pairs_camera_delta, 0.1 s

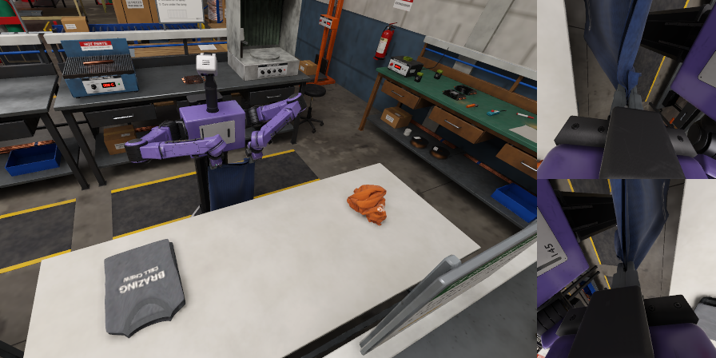R -283 -67 1297, -25 40 88, 37 88 -30, 4. L -95 -105 1400, -25 41 88, -37 -88 30, 8. Base. Camera 1909, 7 -74 -67

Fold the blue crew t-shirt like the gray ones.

R: position x=+9 y=+26 z=-9 rotation rx=-1.3 ry=+0.5 rz=-0.6 grip=-4 | L: position x=+8 y=+24 z=-9 rotation rx=-1.3 ry=+0.5 rz=-0.6 grip=-1 | base forward=+0 left=+0 turn_left=+0.0
